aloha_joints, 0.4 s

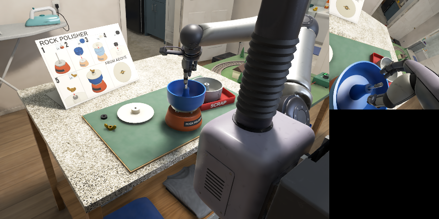R joints 148 54 46 121 -97 -89 103, 458 -227 1082, 0 0 -100, 66 -75 0, 51, tips 13 8 105, 20 71 106, 5 71 106, -8 35 50. Torso joints 775. Base. Camera -136 346 1471, 66 -53 -54, -61 -79 3
[2.577, 0.944, 0.798, 2.107, -1.694, -1.552, 1.803, 0.63, 0.013, 0.008, 0.105, 0.020, 0.071, 0.106, 0.005, 0.071, 0.106, -0.008, 0.035, 0.050, 0.775, 0.000, 0.000, 0.000]

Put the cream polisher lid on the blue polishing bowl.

[2.374, 0.591, 0.877, 1.763, -1.569, -1.537, 1.945, 0.70, 0.013, 0.005, 0.105, 0.020, 0.073, 0.106, 0.005, 0.074, 0.105, -0.008, 0.034, 0.055, 0.774, 0.000, 0.000, 0.000]
